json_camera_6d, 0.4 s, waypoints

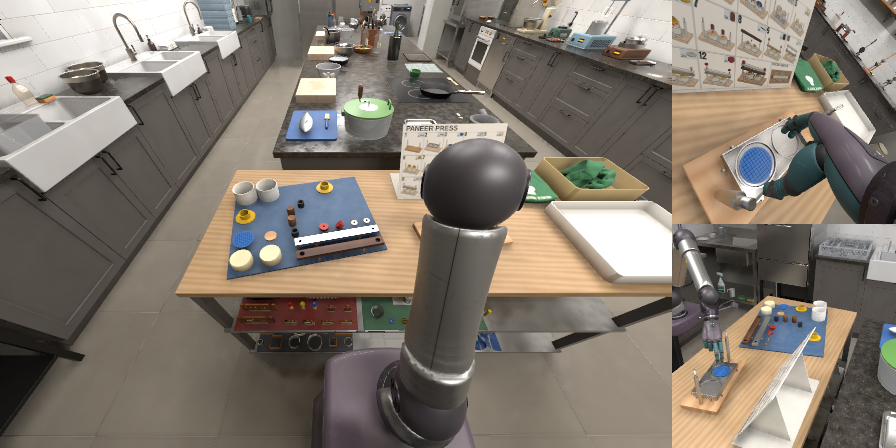R 416 -37 744, 0 67 74, 79 -45 41, 81, tips 15 -2 124, 23 94 126, 6 94 126, -10 40 60, -22 40 54. Base. Head 0 48. Camera 1510, 0 -67 -74
{"arm": {"position": [0.416, -0.037, 0.744], "rotation": [-0.613, -0.586, 0.530, 0.790, -0.454, 0.412], "gripper": 0.081, "thumb": [0.015, -0.002, 0.124], "index": [0.023, 0.094, 0.126], "middle": [0.006, 0.094, 0.126], "ring": [-0.010, 0.040, 0.060], "little": [-0.022, 0.040, 0.054]}, "base": [0.000, 0.000, 0.000], "head": [-0.002, 0.836]}

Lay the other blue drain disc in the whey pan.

{"arm": {"position": [0.362, -0.095, 0.677], "rotation": [-0.705, -0.526, 0.476, 0.710, -0.523, 0.473], "gripper": 0.084, "thumb": [0.015, -0.003, 0.124], "index": [0.023, 0.096, 0.125], "middle": [0.006, 0.097, 0.126], "ring": [-0.010, 0.041, 0.063], "little": [-0.021, 0.039, 0.058]}, "base": [0.000, 0.000, 0.000], "head": [-0.003, 0.836]}
